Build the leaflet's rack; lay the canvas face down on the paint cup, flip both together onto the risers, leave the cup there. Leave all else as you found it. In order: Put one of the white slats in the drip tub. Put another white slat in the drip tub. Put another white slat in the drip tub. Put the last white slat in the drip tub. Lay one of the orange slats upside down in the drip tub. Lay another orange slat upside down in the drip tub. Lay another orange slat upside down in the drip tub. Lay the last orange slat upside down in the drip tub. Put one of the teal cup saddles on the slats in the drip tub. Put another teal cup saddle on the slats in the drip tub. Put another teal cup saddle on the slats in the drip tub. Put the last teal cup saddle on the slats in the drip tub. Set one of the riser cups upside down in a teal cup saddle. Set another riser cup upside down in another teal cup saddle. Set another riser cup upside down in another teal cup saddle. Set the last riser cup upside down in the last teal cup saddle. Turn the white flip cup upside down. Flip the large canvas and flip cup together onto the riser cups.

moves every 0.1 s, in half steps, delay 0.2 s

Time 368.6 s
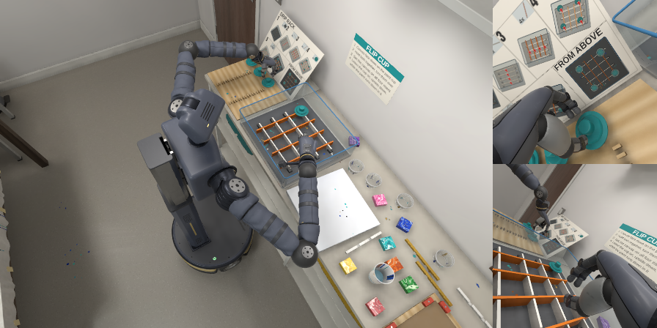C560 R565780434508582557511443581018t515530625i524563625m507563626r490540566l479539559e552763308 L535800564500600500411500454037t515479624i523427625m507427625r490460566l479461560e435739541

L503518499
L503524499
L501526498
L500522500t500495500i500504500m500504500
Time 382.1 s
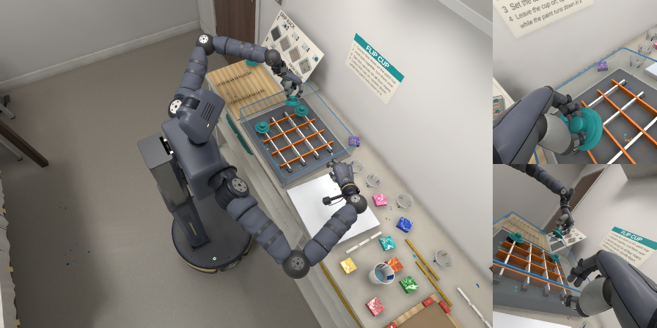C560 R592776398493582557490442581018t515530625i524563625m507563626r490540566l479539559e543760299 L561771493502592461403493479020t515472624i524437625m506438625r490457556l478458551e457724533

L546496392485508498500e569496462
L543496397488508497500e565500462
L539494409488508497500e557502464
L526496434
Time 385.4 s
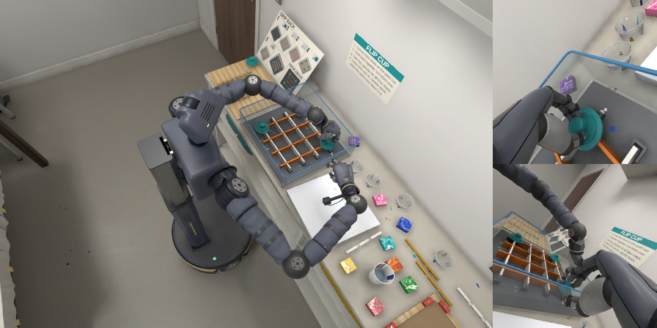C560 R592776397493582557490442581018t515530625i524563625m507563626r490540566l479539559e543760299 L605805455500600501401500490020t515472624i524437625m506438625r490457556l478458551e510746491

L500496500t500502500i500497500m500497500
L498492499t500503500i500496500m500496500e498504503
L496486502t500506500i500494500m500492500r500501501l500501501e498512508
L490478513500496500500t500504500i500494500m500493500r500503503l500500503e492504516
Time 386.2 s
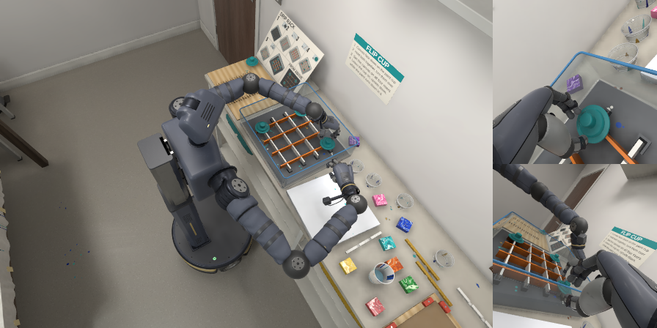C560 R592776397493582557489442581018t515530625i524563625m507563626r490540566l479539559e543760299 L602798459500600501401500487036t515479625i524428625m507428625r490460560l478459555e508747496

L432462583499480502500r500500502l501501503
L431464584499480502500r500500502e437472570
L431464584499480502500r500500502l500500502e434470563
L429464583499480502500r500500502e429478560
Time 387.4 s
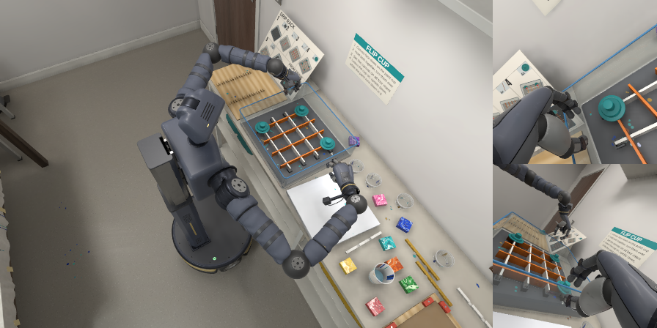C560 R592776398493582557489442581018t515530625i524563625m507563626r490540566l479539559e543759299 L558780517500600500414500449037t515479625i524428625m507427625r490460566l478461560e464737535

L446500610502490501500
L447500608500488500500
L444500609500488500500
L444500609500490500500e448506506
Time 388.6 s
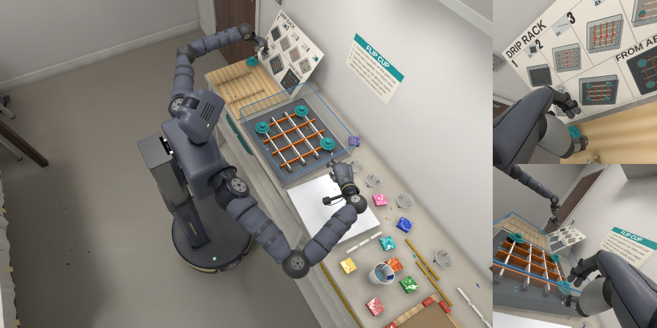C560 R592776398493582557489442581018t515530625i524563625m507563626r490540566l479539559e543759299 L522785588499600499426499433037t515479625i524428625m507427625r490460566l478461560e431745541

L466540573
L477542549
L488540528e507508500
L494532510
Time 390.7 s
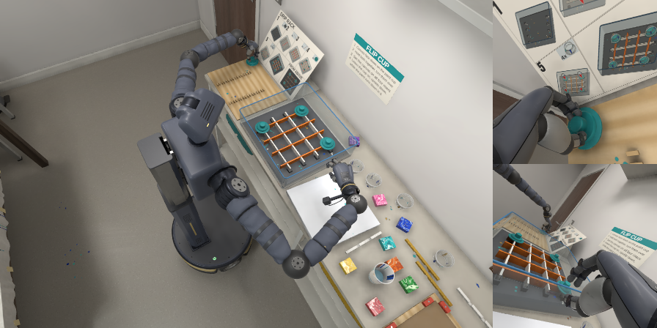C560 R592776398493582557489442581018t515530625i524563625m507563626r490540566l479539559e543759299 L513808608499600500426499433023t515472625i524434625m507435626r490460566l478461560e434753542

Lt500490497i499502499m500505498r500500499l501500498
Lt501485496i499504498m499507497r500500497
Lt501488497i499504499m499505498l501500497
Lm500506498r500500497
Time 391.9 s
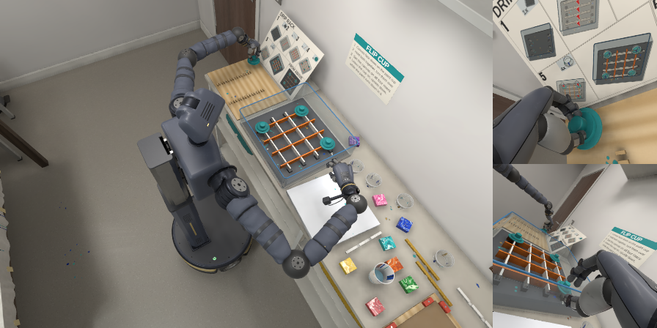C560 R592776398493582557489442581018t515530625i524563625m507563626r490540566l479539559e543759299 L516800601500600498425499434021t515471624i523435625m506436626r490459558l479460553e431751542

L535440411492508498500t500486496m500508497r500499499l500499499
L535440411492508498500r499498499
L535442411489510498500
L536446409489510498500
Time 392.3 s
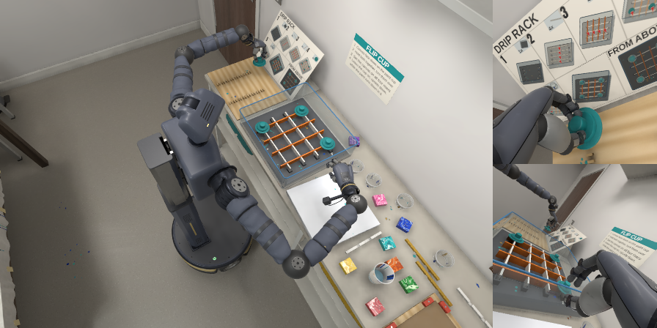C560 R592776398493582557490442581018t515530625i524563625m507563626r490540566l479539559e543759299 L523786582502600493421497439020t515471624i524435625m506436625r490459556l478459551e428746541

L539458404490510497500e522480499
L542468399490510497500e524480498
L543480397488512497500e529488499
L545490394486514496500e533494499
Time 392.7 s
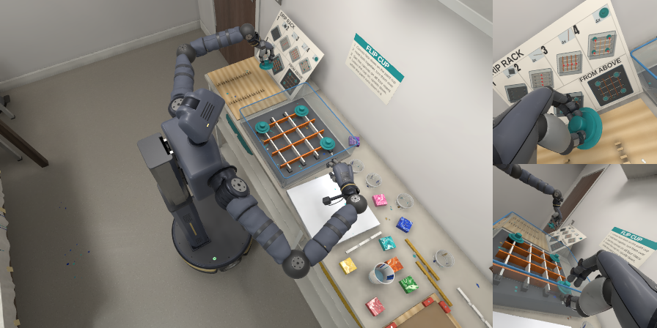C560 R592776398493582557490442581018t515530625i524563625m507563626r490540566l479539559e543759299 L531775561503599486416495445020t515471624i524435625m507436626r490457556l478458551e432743541

L546496392488514497500e534492497
L546496392489514496500
L548494393487512494500
L546494392486512496500
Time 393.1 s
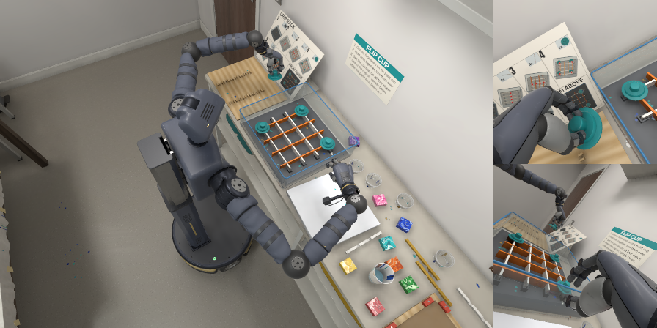C560 R592776398493582557489442581018t515530625i524563625m507563626r490540566l479539559e543759299 L541772537504597477411492454020t515471624i524435625m507436626r490457556l478458551e439741541

L546494392488514497500
L546496392489514496500e557494487
L548496393487512494500e559492484
L546494392486512496500e563494480
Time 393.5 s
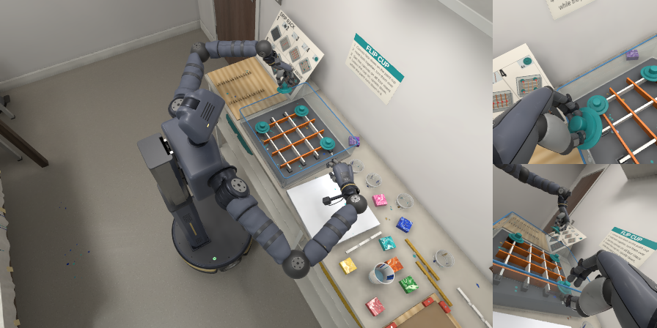C560 R592776398493582557489442581018t515530625i524563625m507563626r490540566l479539559e543759299 L552771513503595468407491464020t515471624i524435625m507436626r490457556l478458551e450740539

L546494392486514496500e566498476
L548496393489514496500e569500471
L546496392489512496500t502486496i498506498e569498467
L545496394487512494500
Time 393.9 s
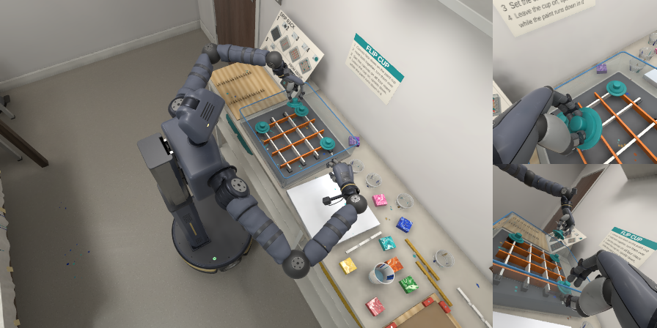C560 R592776398493582557489442581018t515530625i524563625m507563626r490540566l479539559e543759299 L562770489503591458404491475020t515471624i524435625m507436626r490457556l478458551e464739535

L543496402489512496500
L538496413490510497500
L528496435492508498500
L517498461495504497500
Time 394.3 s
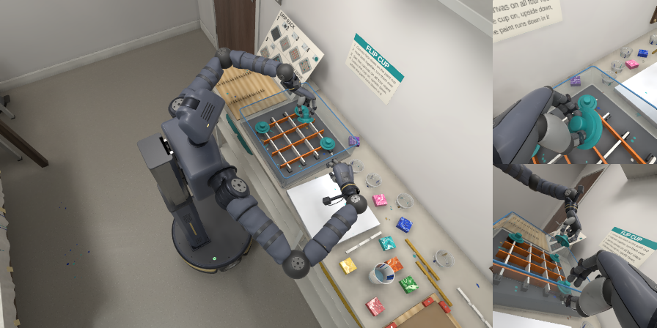C560 R592776397493582557489442581018t515530625i524563625m507563626r490540566l479539559e543759299 L573769465501587450401492485020t516471624i523435625m506436625r490457556l478458551e479739527

L506498483
L499498497498500499500
L499500502
hold
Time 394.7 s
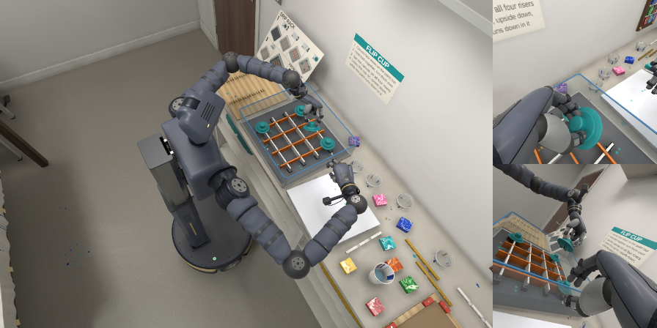C560 R592776397493582557490442581018t515530625i524563625m507563626r490540566l479539559e543759299 L577768455500585447401493489020t516471624i523435625m506436625r490457556l478458551e486740522

hold
hold
R508500507495504501500t500493500i500507500m500508500 L492502493504496500500t500486497i500506499e499482497
R518502513489510503500t500484500i500516500m500516500 L484508484510492503500
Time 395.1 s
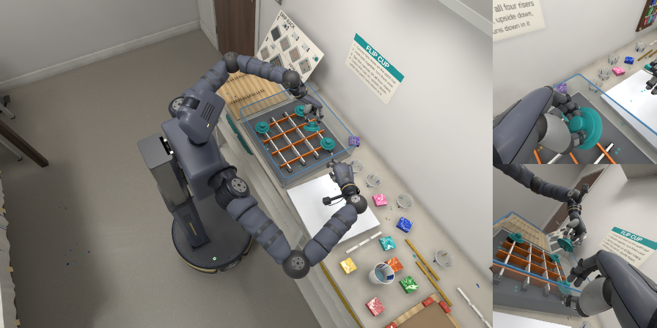C560 R592776397493582557490442581018t515530625i524563625m507563626r490540566l479539559e543759299 L577768455500585447401493489020t516471624i523435625m506436625r490457556l478458551e486741522

R535502523484520504500t500477500i500523500m500523500 L472514469517484506500
R550504530478528505500t500475500i500525500m500525500 L459522456524478507500
R560504536471532506500 L452526448528474508500
R566504542468534506500t500491499 L450528444533470508500
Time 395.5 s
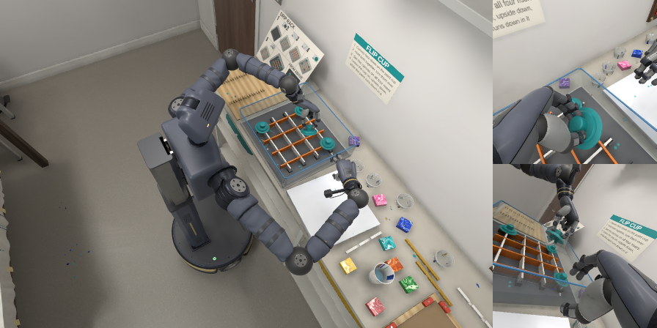C560 R598777401497587549500451587056t515512625i524583626m507583626r490540566l479539559e546760302 L573771450502589455402492480020t515471625i524435625m506436626r490457556l478458551e486735521

R571504545468536506500 L449528441533468508500e543440425
R571506545468536506500 L451530442532468510500e546444411
R569508544469536505500 L451532442532470510500
R568514543469534505500 L453534446530472509500
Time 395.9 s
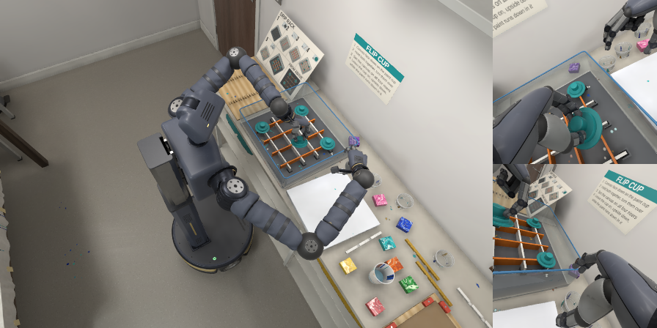C560 R613779409501596528526473593081t515499624i524595625m507595626r490540566l479539559e556760314 L561778439504598478410494456020t515471625i524435625m506436626r490457556l478458551e493723509

R565528539474530505500 L462542458524478507500e546512420
R560546536477524503500 L474550470517484506500e545550448
R549562532486516501500 L486560485510490503500e539576477
R537568524491510499500 L494564494e529584494
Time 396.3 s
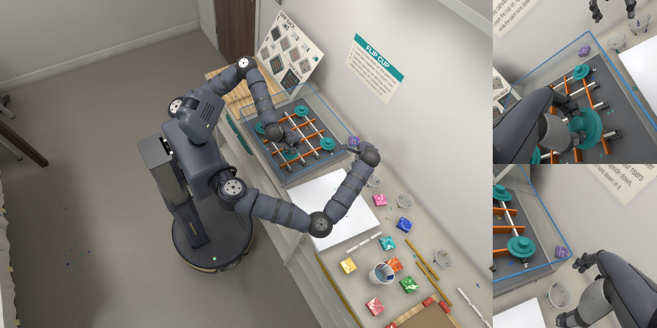C560 R627783417501600507548494587082t515499624i524595625m507595626r490540566l479539559e566756332 L552787429501600499421500439020t515471625i524435625m506436626r490457556l478458551e503719490

R521564512493506500500 L498558499e517576506
R509552505 L498546499e511564504
R503534502 L498532499e507550504
R500522500 L498524499e504536500
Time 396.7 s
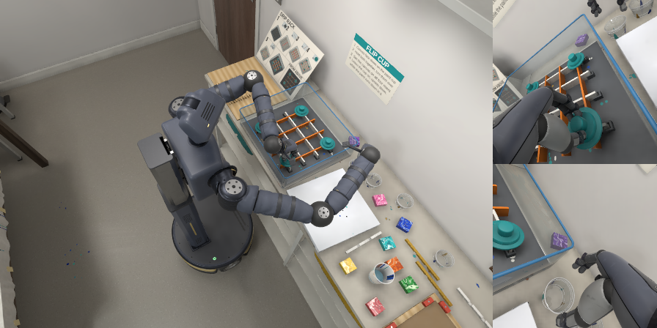C560 R634797422500600500554500584082t515499624i524595625m507595626r490540566l479539559e569759343 L551800428499600502422501437020t515471625i524435625m506436626r490457556l478458551e510736487

L500516500e503528499
L500508500e502524501
L499502502
L499500502
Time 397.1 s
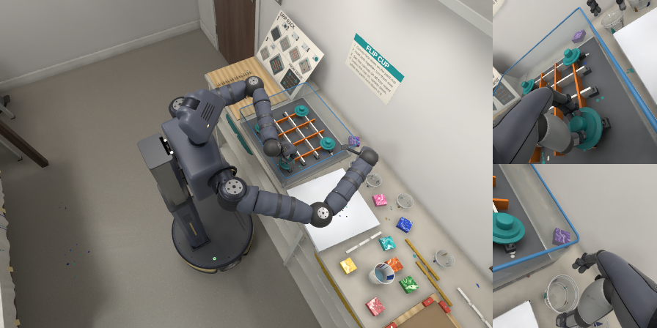C560 R634801422500600500554500584082t515499624i524595625m507595626r490540566l479539559e569761343 L551805427499600502422501437020t515471625i524435625m506436626r490457556l478458551e511745488

hold
hold
R500506500
R500510500
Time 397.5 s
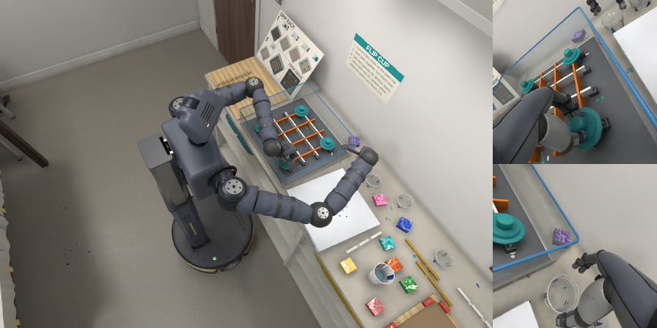C560 R634801422500600500554500584082t515499624i524595625m507595626r490540566l479539559e569761343 L551805428500600502422501437020t515471625i524435625m507436626r490457556l478458551e511746488

R500518500
R500524500
R500524500
R500522500t500505500i499496500m500496500
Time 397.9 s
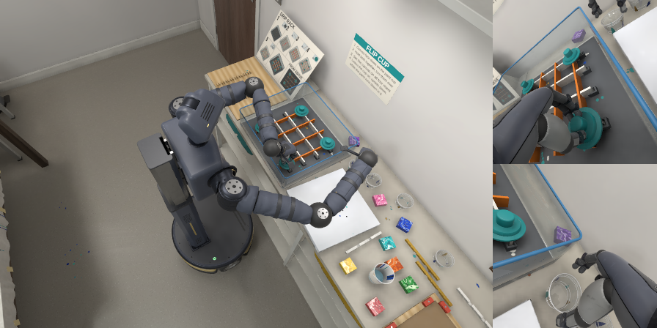C560 R634804422500600500554500584082t515499624i524595625m507595626r490540566l479539559e569762343 L551805428500600502422501437020t515471625i524435625m507436626r489457556l478458551e511746488

R500518500i499495500
R500510500t500505500i500495500m500496500
Rt500505500i500495500m500495500
R500500500t500505500i500495500m500495500
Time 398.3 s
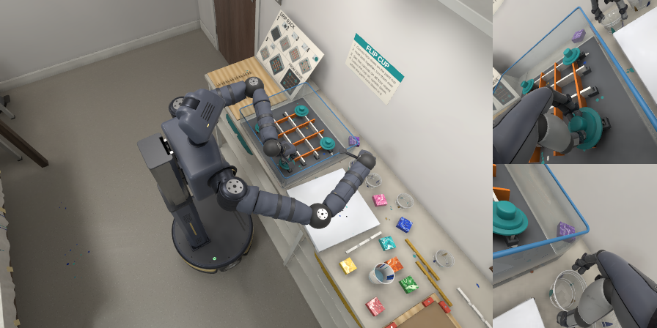C560 R634809422500600500554500584074t515503624i523591625m507592626r490540566l479539559e569764343 L551805428499600502422501437020t515471625i524435625m507436626r490457556l478458551e511746488

Rt500505500i500495500m500495500
Rt500505500i500495500m500495500
Rt500505500i500495500m500495500
Rt500499500i500501500m500495500
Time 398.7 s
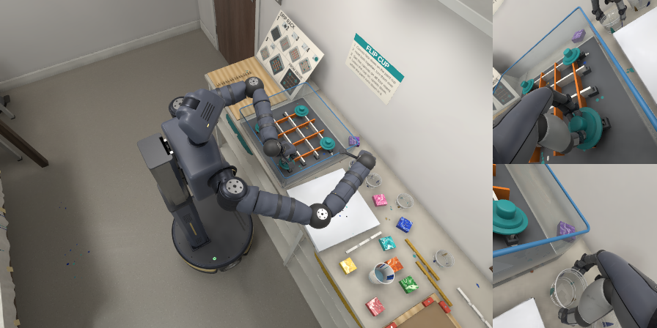C560 R635809422500600500554500584063t515508624i524586625m507586626r490540566l479539559e569765343 L551805428499600502422501437020t515471625i524435625m507436626r489457556l478458551e511746488

Rt500504500i500499500m500499499
Rt500509500i500497500m500498499r500500497l500500498
hold
Ri500496500m500496500r500500497l501500497
Rr500500497
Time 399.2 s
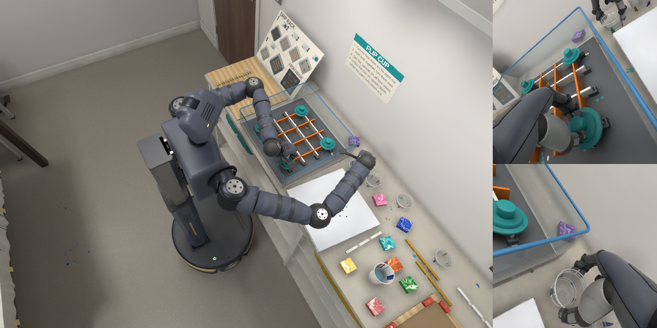C560 R635809422500600500554500584061t515509624i524585625m507585625r490540565l479539559e569765343 L551805428499600502422501437020t515471625i524435625m507436626r490457556l478458551e511746488

Rl500500498
Rr500500497l500500498 Lt501490497i499505499m500506498
R500494500 Lt500496499i500502499m500502499
R500484500r499501497l500501498 L500498500t500501500i500499500m500499500
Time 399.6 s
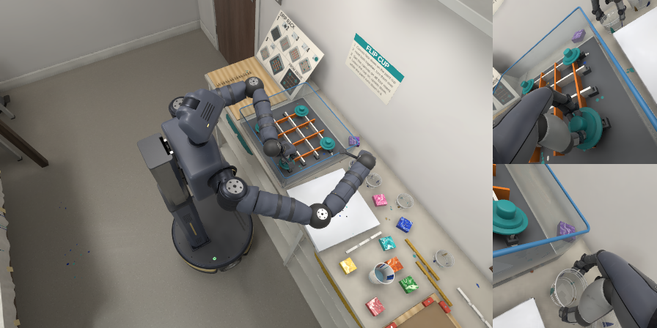C560 R635809422500600500554500584060t515510624i524584625m507584626r491540561l479539556e569765343 L551805428499600502422501437020t515471625i524435625m507436626r490457556l478458551e511746488

R500464500e503480499 Lt500502500i500498500m500498500
R499444502502502501500e504472500 L500496500t500503500i500497500m500497500
R496428502501504505500t501507500r500501499l500501499e504468505 Lt500504500i500496500m500496500
R493420503504506512500e505466510 L500496500t500511500i500488500m500489500r500502504l501502502
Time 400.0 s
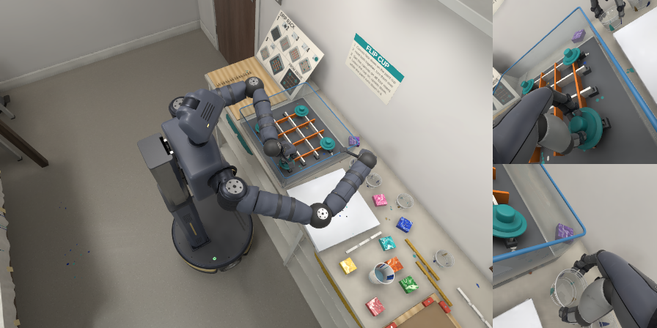C560 R635805422500600500554500584060t515510624i524584625m507584626r490541558l479540553e569762343 L551804428499600502422501437024t515473625i524434625m507434626r490457556l478458551e511746488

R491416507509510520500e505464515 L500490500t500518499i500481500m500482499r500501504l501503503
R488420509512514526500 L499484502t500517499m500483499r500502507l501502506
R484424511515518533500 L497466501498500499500t500511500r500500504
R478432513515522537500 L499448502493502496500i499497500r500500503l500500503
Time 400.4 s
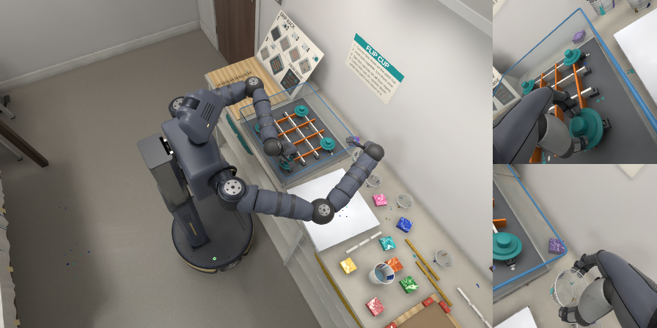C560 R633788422492600504558501581060t515510625i524584625m507584626r490542558l478541552e570755345 L551803428499600502422501437046t515483625i524421625m507423626r490459559l478460553e511745488

R475444515517522538500 L502430508487504490500r500500502l500500502e480456533
R469458521518522539500 L506418520482506487500r500500502e468438546
R463472522518522539500 L515416537474508482500l501500502e453460574
R459482525517522541500 L524422554468510476500r500500501e440500599
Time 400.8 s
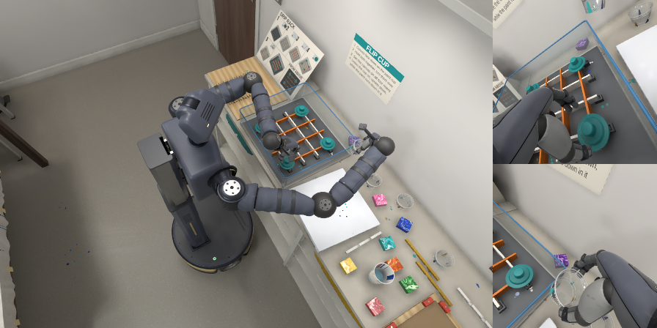C560 R628773426467593519569509572059t515510625i524584625m507584626r490542558l478541552e571750349 L551792428503600497421501438067t515494625i524412625m507412625r490459563l478461558e509739492

R458486526517524541500 L530432570463512473500r500501501e429538611
R457488528519524542500 L533442578459512471500e416550608
R456488527519524542500 L531452580459512471500
R455488524519522542500e493518473 L528458578459512471500
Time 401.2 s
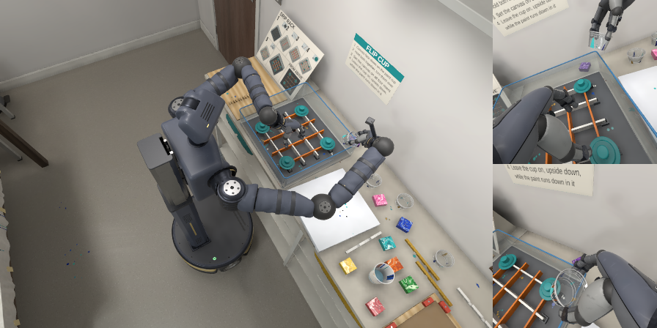C560 R618767432446575539576523561059t516510625i524584625m507584626r490542558l478541552e570752347 L557775438519594473417501444067t515494625i523412625m507412625r490459565l479461559e496738512

R455486524520522540500 L527462579459512471500
R455490524519524542500 L527466579460512469500
R454490526517524541500 L528466578459512468500
R454488526517524541500 L527466575458512470500
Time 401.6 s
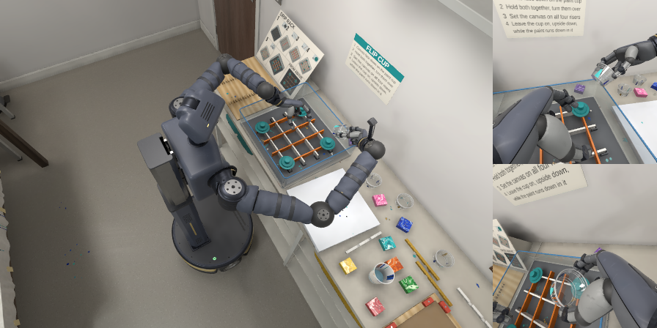C560 R608763439435549559576538552059t516510625i524584625m507584626r490542558l478541552e569757341 L564764455534575444413504452067t515494625i523412625m507412625r490460566l479461560e476750530

R454488526519524542500 L528468566461512472500
R452488525520522540500 L528470550463510473500
R452490525520522540500 L528478524468508476500e494526499
R452490525519524542500 L524486503475506480500
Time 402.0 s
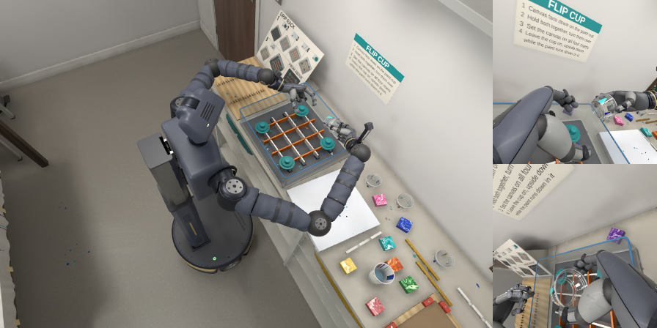C560 R598760445437519576571555545059t516510625i524584625m507584626r490542558l478541552e566762334 L570756470542546422410510458067t515494625i523412625m507412625r490460566l479461560e462761536

R454490526518522539500 L517492487482504487500
R459490522514518534500 L509498485490502494500
R469492516511514525500 L503498490
R481494512507510516500t499507500i499496500e498490492
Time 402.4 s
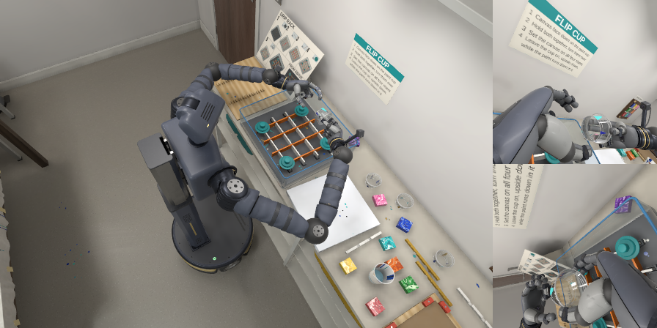C560 R588756451450490586559569542059t516510625i524584625m507584626r490542558l478541552e564765328 L576751472543523413410515460067t515494625i523412625m507412625r490460566l479461560e462767535

R491498507 L501500498
R497500501502500501500
hold
hold
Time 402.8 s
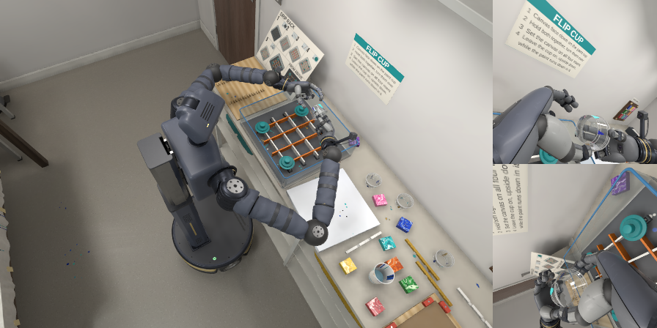C560 R583755454459479589553574542059t515510625i524584625m507584626r490542558l478541552e563764327 L576751471543521412410516460067t515494625i523412625m507412625r490460566l479461560e463768535

hold
hold
hold
R500498500
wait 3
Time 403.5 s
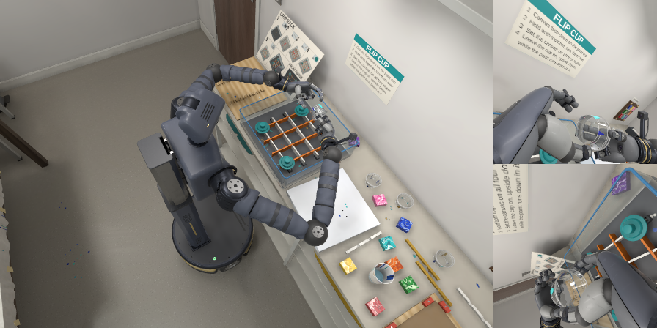C560 R583755454459478589553573543059t514510625i523584625m507584626r490542558l478541552e563764327 L576751471543521412410515460067t515494625i523412625m507412625r490460566l479461560e463768535

L502500497
L506502490498502499500
Rt501507500 L510504483
L513506478
L512506477
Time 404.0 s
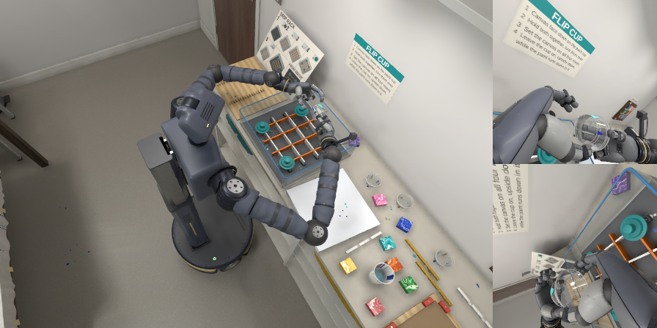C560 R583755454459478589553573543059t514510625i523584625m507584626r490542558l478541552e563764327 L577752469542521412409516461067t515494625i523412625m507412625r490460566l479461560e464768534

L511504478498500499500t500497499i500504500m500504500
L508502484i500505500m500505500
L504502489t500496500i500505500m500505500
Lt500494500i500505500m500505500
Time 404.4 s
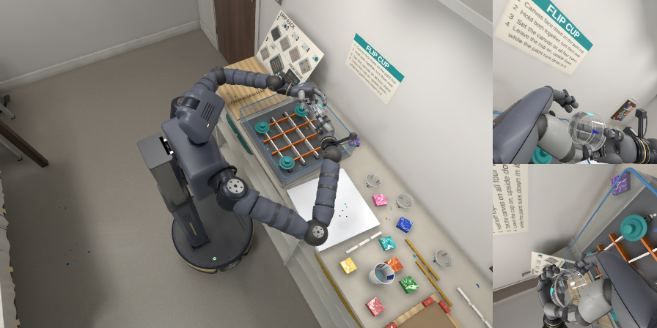C560 R583755454459478589553573543059t515510625i523584625m507584626r490542558l478541552e563764327 L580753464542520411409516461063t515493624i523414625m507414625r490460566l479461560e468770532

Li500505500m500505500
Lt499500500i500505500m500505500
Lt500502500i500505500m500505500
Li500505500m500505500
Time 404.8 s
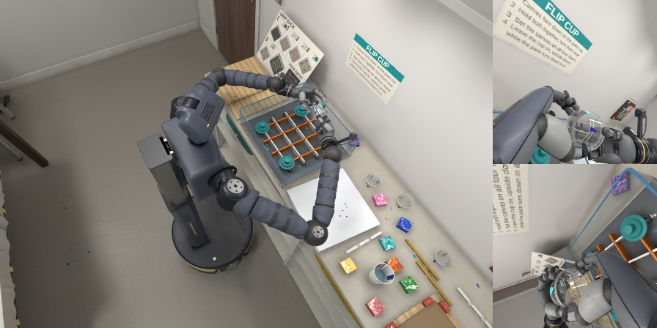C560 R583755454459478589553573543059t515510625i523584625m507584626r490542558l478541552e563764327 L580753463542520411409516461053t515489624i523421625m507421625r490460566l479461560e469771531

Li500505500m500504500
Li500499500m500504500
Lt500499500m500505500
Lt500495500i500502500m499500500
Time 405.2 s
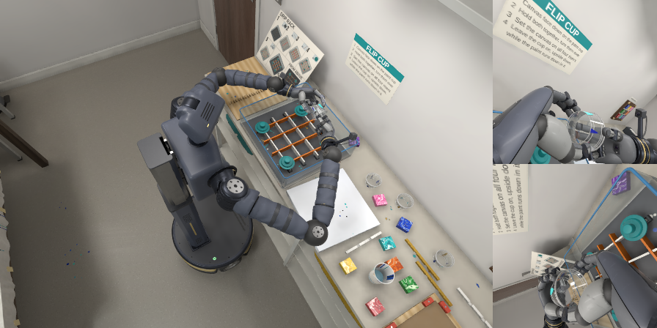C560 R583755454459478589553573543059t515510625i523584625m507584626r490542558l478541552e563764327 L580753464542520411409516461051t515492624i523425625m507426625r490460566l479461560e469771531

Lt500491500i500505499m500502499r500500498l500500498
Lt500490500r500500497
Li500505500m500504499l501500497
Rt500505500i500497500m500498500 Li500505500r500500497
R498500499t500502500i500499500m500499500 Lr500500497l501499497
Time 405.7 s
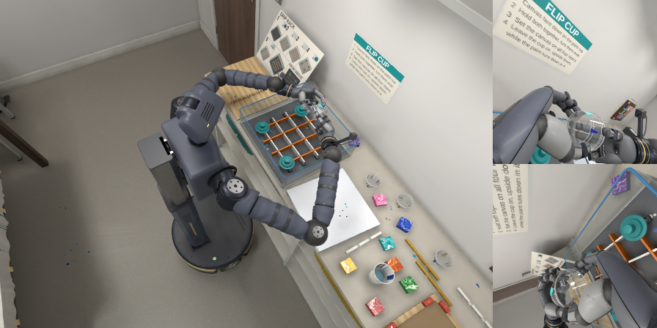C560 R583755454459478589553573543059t515510625i523584626m507584626r490542558l478541552e563764327 L580753464542520411409516461049t515489624i524425625m506426625r490460564l479461558e469771531

Rt500499500i500501500m500501500 Lm500504499
R501500498t500498500i500502500m500502500 Lr500500497l500500498
Rt500497500i500504500m500503500 Lr500499498l500499498
R502500497t500496500i500505500m500504500
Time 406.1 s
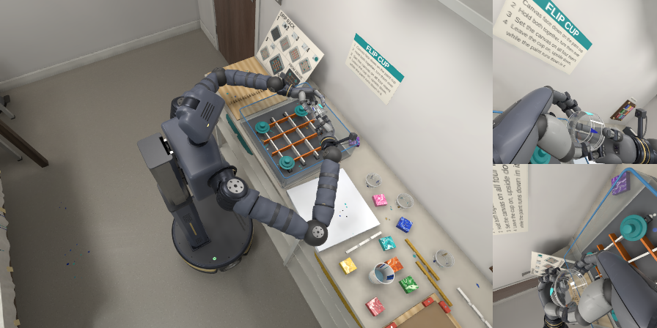C560 R583755454459478589553573543061t515509625i524585626m507585626r490542558l478541552e563764327 L580753463542520411409516461048t515489625i524426626m506427625r490460561l479460555e469771531

R500500496t500491500i500509500m500509500r500500503l500498502
R503502490r500500504l500499504 Li499504499r500499499l500499499
R507504485r500499503
R516508473497498498500r500500502l501500502
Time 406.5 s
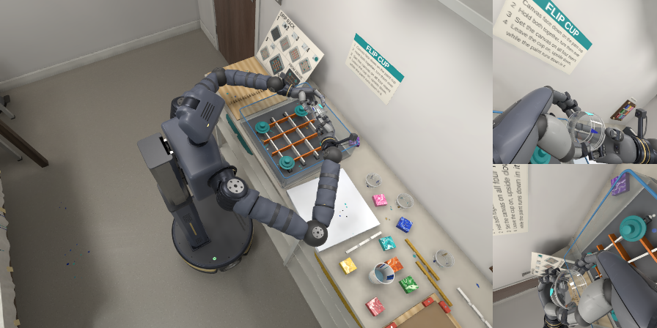C560 R583755453459478589553573543072t515504625i524591626m507590626r490542558l478541553e563764326 L580753464542520411409516461048t515489625i524426626m506427625r490459559l479459553e469771531

R527512463492498493500r500500502l500500502
R539514458487494483500r500500503 L497502493507504500500
R547518456480492474500r500500502l500500502 L491506488514508499500
R555518459475490468500r500500502 L485508482523514497500
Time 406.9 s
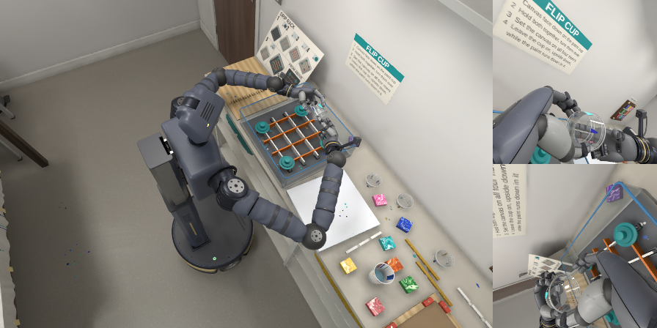C560 R587757448458482589554573541082t515498625i524595626m507595626r490541562l478540557e561765323 L580753464542520411409516461048t515489625i524426625m506427625r490458558l478459552e469771531

R559518461471488464500 L478512470533520496500
R558518462470486461500r500499501l501500501 L475514464540524496500
R558520462470488461500r500499501 L473518460543526498500
R558520462469488463500l501499501e510474515 L472518457546528497500
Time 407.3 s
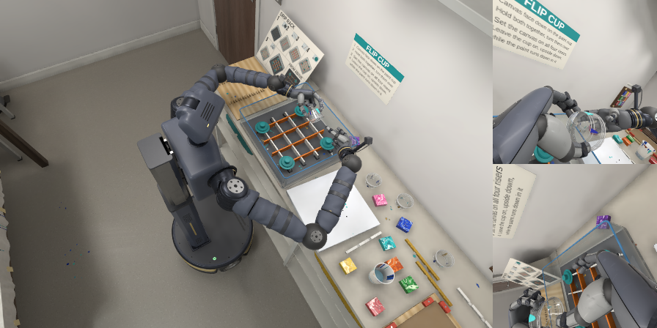C560 R599762438450509586568566533082t515498625i524595626m507595626r490541565l478540559e562763324 L577755459533534412406523473048t515489625i524426625m506427625r490458558l478459552e470765532

R558520462469488463500 L470516456546528497500
R558520462470488461500 L470516456544528496500
R557522464470488461500 L470518456544528496500e526462488
R557522464469488463500 L470518456546526497500
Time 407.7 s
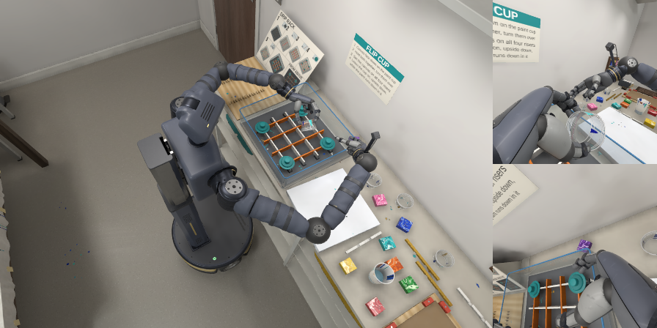C560 R612768429449543575582551527082t515498625i524595626m507595626r490540566l479539560e564758328 L570760450517562424404529502048t515489625i524426625m506427625r490458558l478459552e474760531

R555522463471488464500 L470518456547526496500
R554522465472488462500 L470520456544528496500
R554524465470488461500 L471518455544528496500
R554528465471490464500 L470520454544526496500
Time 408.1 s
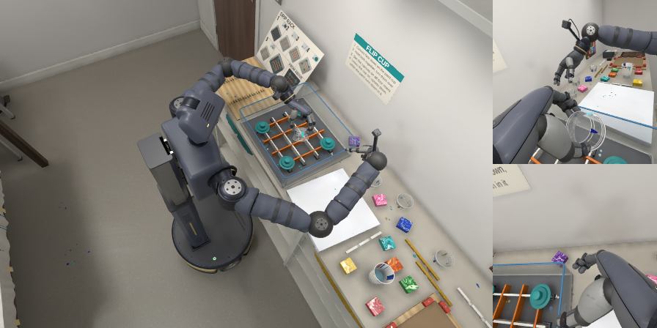C560 R625774420459571557591531526082t515498625i524595626m507595626r490540566l479539560e566755332 L563766442506585448409526532048t515489625i524426625m506427625r490458558l478459552e481751527

R555534463475490468500 L470520454544526496500
R556544461480492472500 L472526457542526497500
R556554461482494475500e502508504 L474532461536522498500
R548558466485496482500 L482544473524514498500t502492499r500499499
